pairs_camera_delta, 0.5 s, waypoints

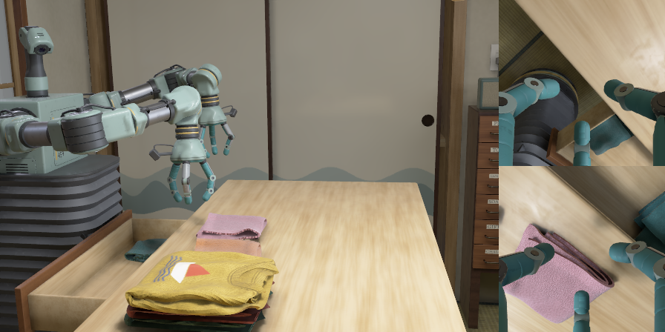R -150 79 1538, 5 100 5, 6 -6 100, 63, tips 0 -39 147, 34 20 146, -34 20 147. L -108 -47 1953, 11 98 18, 93 -4 -36, 52, tips 0 34 146, 29 -17 147, -29 -17 147. Base. Camera 1290, -3 -98 -20

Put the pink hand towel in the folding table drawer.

R: position x=+113 y=+16 z=+58 rotation rx=-2.0 ry=+8.0 rz=+3.7 grip=+1 thumb thumb_x=+0 thumb_y=+0 thumb_z=+0 index index_x=+0 index_y=+1 index_z=+0 middle middle_x=+0 middle_y=+0 middle_z=+0 | L: position x=+0 y=+0 z=+0 grip=+1 thumb thumb_x=+0 thumb_y=+0 thumb_z=+0 index index_x=+0 index_y=+0 index_z=+0 middle middle_x=+0 middle_y=-1 middle_z=+0 | base forward=+0 left=+0 turn_left=+0.0
